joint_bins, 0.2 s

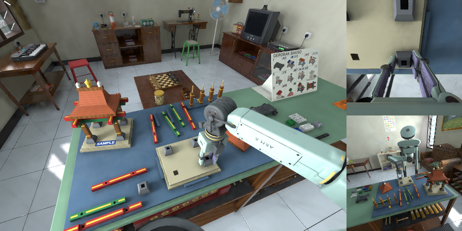R joints 92 99 -84 131 -79 88 23, 546 -156 60, 0 0 -100, 28 -96 0, 37. Torso joints 609. Base. Camera 240 -5 567, 75 -4 -66, -6 -100 0

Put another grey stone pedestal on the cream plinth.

127 126 123 129 123 125 128 2 128 128 128 128
